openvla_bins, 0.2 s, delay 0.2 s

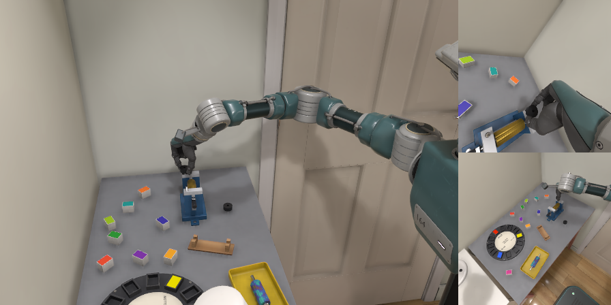R -131 44 1181, -1 86 51, -75 -34 56, 12, tips 16 27 124, 16 62 125, 7 45 63, -10 43 56, -22 42 51. Base. Camera 1610, 1 -86 -50

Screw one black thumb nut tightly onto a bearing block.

125 126 129 128 124 125 37 128 125 128 128 130 128 128 128 128 128 128 128 128 128 128 128 128 128
